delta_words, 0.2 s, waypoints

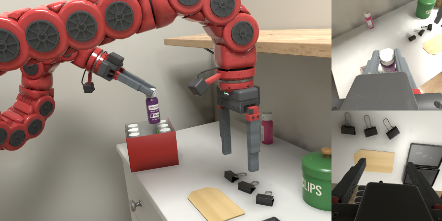R 115 264 571, 0 100 0, 36 0 -93, 80. L -61 170 830, 82 56 -10, -13 1 -99, 28. Camera 376, -3 27 96, 99 11 0

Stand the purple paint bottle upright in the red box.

R right 0 tipaway 0 L left 10 near 7 tipnear 1 close 10
